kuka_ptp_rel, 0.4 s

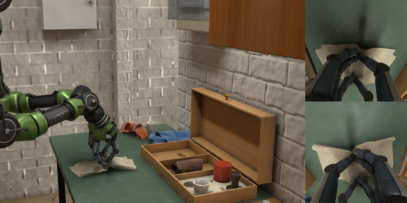R joints -32 -5 103 -22 -65 -143, 442 -38 38, -2 1 -100, -100 3 2, 0, tips 0 -7 145, 12 7 147, -12 4 147. L joints -28 -7 104 -18 -63 -150, 445 54 39, -2 -1 -100, 100 -3 -2, 0, tips 0 9 145, 12 -2 146, -12 -2 147. Torso joints 692. Base. Camera 109 -1396 586, 35 91 -23, 93 -36 0

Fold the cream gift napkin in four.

R: PTP_REL {A1 -0.87, A2 -1.13, A3 -1.37, A4 -0.95, A5 1.96, A6 1.96}
R: GRIP(0.1)
L: PTP_REL {A1 -0.79, A2 -1.19, A3 -1.28, A4 -0.91, A5 2.08, A6 1.73}
L: GRIP(0.1)
